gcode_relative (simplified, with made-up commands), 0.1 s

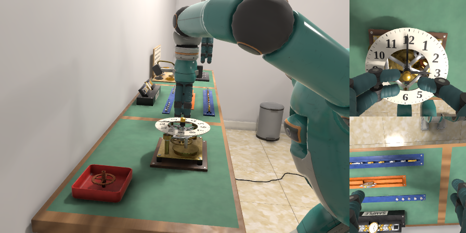R 416 -338 213, 0 0 -100, 0 100 0, 126, tips 0 -75 146, 12 74 147, -12 74 147. L 473 93 108, 0 -1 -100, -1 -100 1, 22, tips 0 22 131, 12 -18 130, -12 -18 130. Base. Camera 445 903 355, 6 -95 -30, -100 -8 5

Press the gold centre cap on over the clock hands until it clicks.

T2 G91 G1 X-0.4 Y-0.2 Z-4.1 A0.0 B0.0 C0.0 S19.9
